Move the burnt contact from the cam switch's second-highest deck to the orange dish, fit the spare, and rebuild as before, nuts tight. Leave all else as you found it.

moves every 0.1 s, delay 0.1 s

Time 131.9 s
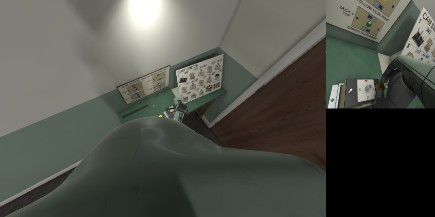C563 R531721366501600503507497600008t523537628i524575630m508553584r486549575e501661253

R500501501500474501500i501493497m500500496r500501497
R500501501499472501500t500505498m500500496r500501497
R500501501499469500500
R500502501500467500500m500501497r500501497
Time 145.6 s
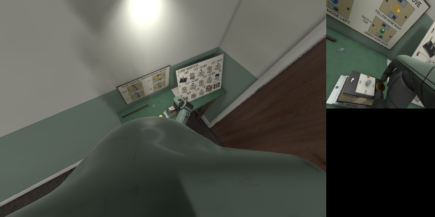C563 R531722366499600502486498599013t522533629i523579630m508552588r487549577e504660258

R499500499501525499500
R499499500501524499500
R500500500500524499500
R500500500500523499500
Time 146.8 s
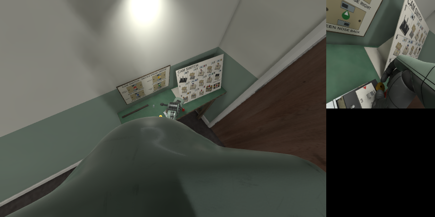C563 R530721366501600502548497588011t522535629i523577630m508553589r487548579e500661252

R500500500500499500500t500498500i500499500
R500500500500494500500t500500499i500498499
R500501500500486500500t501503498i501495498m500500496r500500497
R500501500500480500500t501506497i501494497r500500496
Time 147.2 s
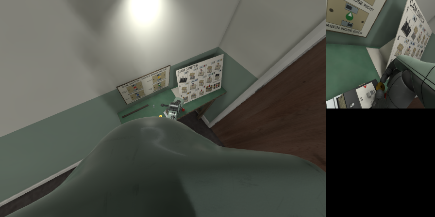C563 R530721366501600502541497591010t522535629i523576631m508553589r487548579e500661252

R500500500500477500500m500500496
R500500500500477500500t500506498i501494498m500500496r500500497
R501500500500476500500m500500496r500500497
R500500501500475500500m500500496r500500497
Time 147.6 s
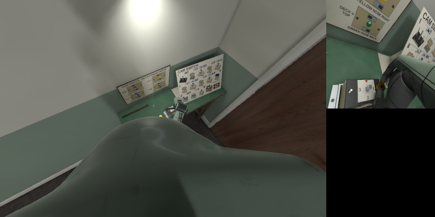C563 R530721366501600503507497600008t523537628i524575630m508553583r487548574e501661253

R500500501500474500500m500500496r500501497
R501501501500472501500r500501497
R500501501499469501500i501494497m500500497r500501497
R500501501499467500500
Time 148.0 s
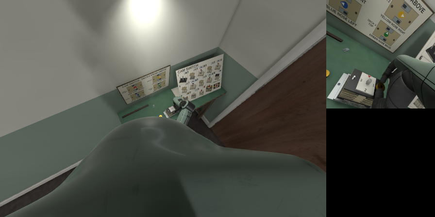C563 R530721366499600503465497594008t523537628i524575630m508553579r487549570e506660260

R500501501499464500500m500501498r500501498
R500501501499462500500
R500501501499462500500
R500501501499462500500m500500499r500501499
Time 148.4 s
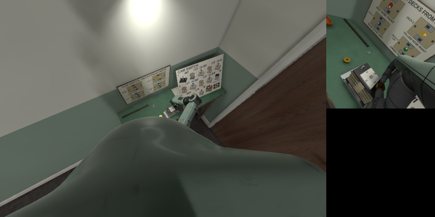C563 R530721367498600502421497561009t523536628i524575630m508554576r487550568e515656275

R499501501499462500500
R499501501499464500500
R500501500499470500500
R500501500499479500500
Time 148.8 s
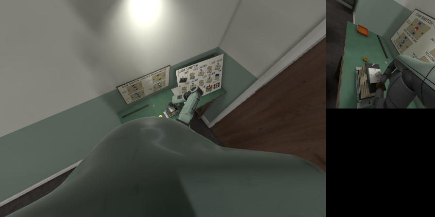C563 R529721367497600501401497510009t523536628i524575630m508554575r487551567e523647292

R500501500499490499500
hold
hold
Rt499503499i500496499
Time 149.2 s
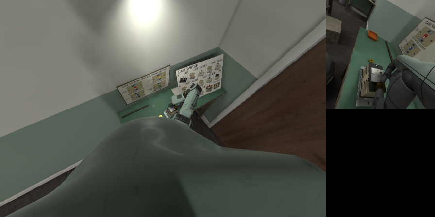C563 R530721367497600501400497496009t523537628i524575630m508554575r487551567e525642298

R500501501499502500500t500501500i500499500
R500501501499509500500t500499500i500501500
R501501500500517500500
R501501500500527500500t500499500i500501500
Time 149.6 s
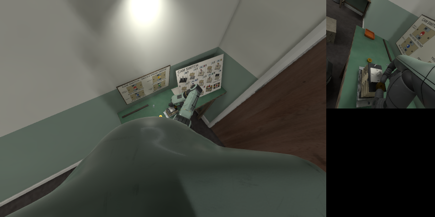C563 R530721367497600500400497505010t523536628i524576630m508554575r487551567e524643297

R500501499500535500500t500498500i500501500
R501500499500538500500t500498500i500502500
R501500499500539500500m500500501r500500501
R500500499501539499500m500499506r500498506
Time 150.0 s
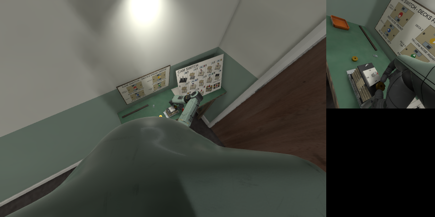C563 R530721367497600501416497555013t523534628i524578630m508554575r487551567e519652282

R500501499501538499500t499500500m500498509r500499506
R500500499501536500500m500498509r500499507
R500500499501535500500i499501500m500500507r500499506
R500500499501532499500m500501505r500499505
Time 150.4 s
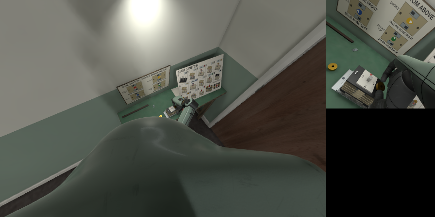C563 R530722366498600502459498591012t523533628i524578630m508551585r487550575e509659266

R500499499501529499500r500499503
R500499499501528500500
R499500499501527500500r500500501
R499500500500525499500
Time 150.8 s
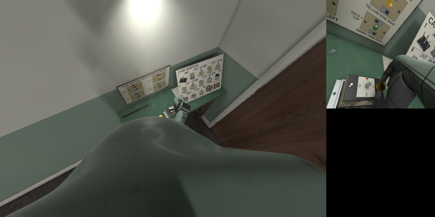C563 R531722366499600502502498600013t522533628i523579630m508553589r487548579e503661256

R500499500500524499500
R500499500501524499500
R499500500501523499500
R499500500500516500500
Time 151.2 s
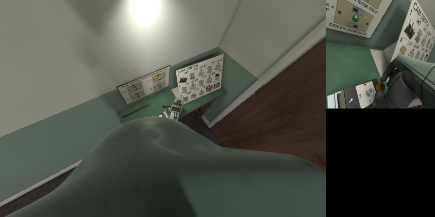C563 R531721366501600503539497592013t522534628i523579630m508553589r487549580e500661252

hold
R500500500500501499500
hold
hold
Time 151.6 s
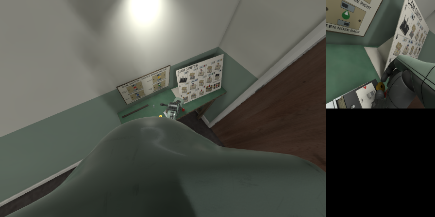C563 R530722366502600503548497588013t522534628i523579630m508553589r487549580e500661252

hold
R500500500500499500500t500504500i501496500
Ri501495500
R500500500500498500500
R500500500500491500500t500498500i500495500
